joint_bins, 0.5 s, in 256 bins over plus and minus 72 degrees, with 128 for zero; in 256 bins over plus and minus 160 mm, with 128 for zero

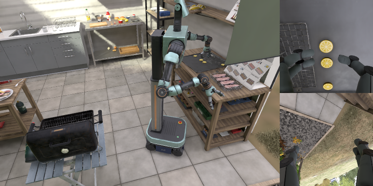R joints -19 33 136 19 -78 -33, 429 -298 961, 57 0 -82, 46 83 32, 126, tips 0 -75 146, 12 74 147, -12 74 147. L joints -1 65 58 69 -76 0, 347 704 877, 0 0 -100, -87 -50 0, 50, tips 0 34 131, 12 -33 132, -12 -33 131. Torso joints 784. Base. Camera 213 -1514 1870, -27 77 -58, 96 29 -6

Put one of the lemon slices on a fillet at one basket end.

128 128 128 128 128 128 255 128 128 128 128 128 128 128 128 128 148 110 101 108 134 112 101 128 128 128 128 128 128 128 128 128 128 128 128 128
